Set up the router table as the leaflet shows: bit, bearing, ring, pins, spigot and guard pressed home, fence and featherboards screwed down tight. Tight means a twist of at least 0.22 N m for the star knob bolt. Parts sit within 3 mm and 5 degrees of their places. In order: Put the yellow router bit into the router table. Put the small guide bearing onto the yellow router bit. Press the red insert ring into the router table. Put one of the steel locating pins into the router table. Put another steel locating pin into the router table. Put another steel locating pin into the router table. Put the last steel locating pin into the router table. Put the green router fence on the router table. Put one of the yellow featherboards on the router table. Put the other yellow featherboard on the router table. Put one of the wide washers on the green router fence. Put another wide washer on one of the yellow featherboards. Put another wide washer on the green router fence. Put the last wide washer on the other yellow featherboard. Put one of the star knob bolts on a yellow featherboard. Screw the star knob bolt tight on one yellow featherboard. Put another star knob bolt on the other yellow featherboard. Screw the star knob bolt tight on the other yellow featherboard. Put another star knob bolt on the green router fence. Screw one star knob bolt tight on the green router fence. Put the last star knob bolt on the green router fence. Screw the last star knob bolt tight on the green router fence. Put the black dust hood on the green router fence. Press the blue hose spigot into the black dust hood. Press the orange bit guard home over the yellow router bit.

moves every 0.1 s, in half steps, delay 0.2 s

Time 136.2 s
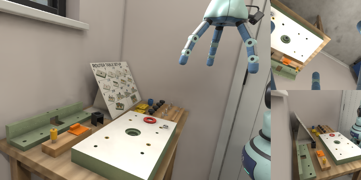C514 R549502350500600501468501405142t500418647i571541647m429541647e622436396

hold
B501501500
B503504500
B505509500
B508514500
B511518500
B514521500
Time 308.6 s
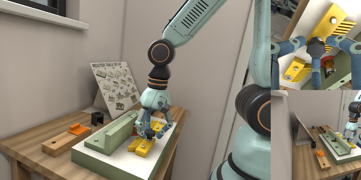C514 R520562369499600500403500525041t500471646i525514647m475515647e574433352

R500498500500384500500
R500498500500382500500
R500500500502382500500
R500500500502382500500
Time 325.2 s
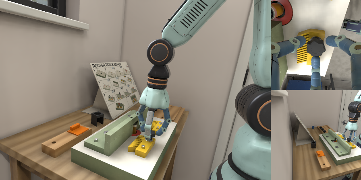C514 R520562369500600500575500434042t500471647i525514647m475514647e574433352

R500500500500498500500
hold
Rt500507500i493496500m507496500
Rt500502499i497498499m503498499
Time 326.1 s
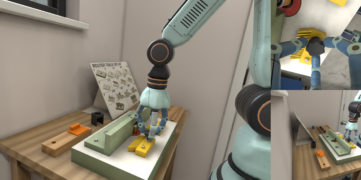C514 R520562369500600500585500448033t500475646i521512647m479512647e574433352

R500500500500554500500i482490491
R500500500500596500500
R500500500500614500500m517489491
R500500500498618500500
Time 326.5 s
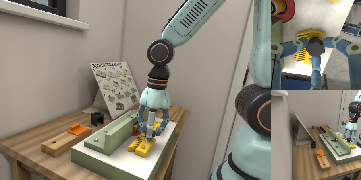C514 R520562369500600500568500426030t500477646i520511646m481512646e574433352

R500500500498618500500
R500500500500616500500
R500500500500616498500
R500500500498616500500
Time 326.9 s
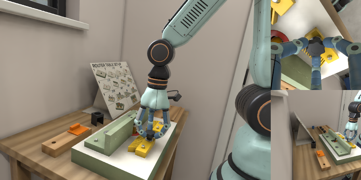C514 R520562369500600500485500401030t500477646i520511646m481512646e574433352

R500500500498618500500
R500500500500618500500
R500500500500616500500
R500500500498616500500
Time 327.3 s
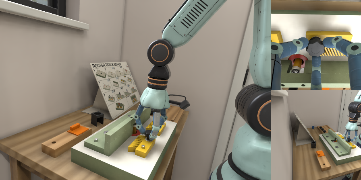C514 R520562369500600500414500450030t500477646i520511646m481512646e574433352

R500500500498618500500
R500500500500616500500
R502500500500618500500i482491491m516488491
R502500500498618500500
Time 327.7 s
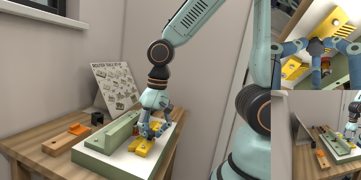C514 R519562369500600500406500535030t500477646i520511646m481512646e574433352

R500500500498616500500
R500500500500618500500
R502500500500616500500
R502500500500616500500
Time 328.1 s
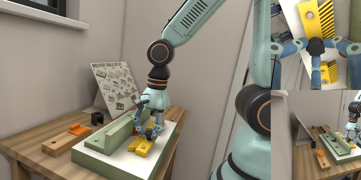C514 R519562369500600500469500595030t500477646i520512646m480512646e574433352

R500500500500616500500
R500500500500616500500
R500500500500616500500
R500500500500618500500
